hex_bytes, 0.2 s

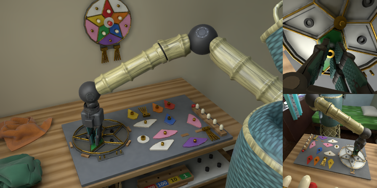R -220 792 1025, -1 100 0, 98 1 -21, 13. Camera 1626, -1 49 87, 100 3 0

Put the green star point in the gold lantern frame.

8008017C8800800800FFE
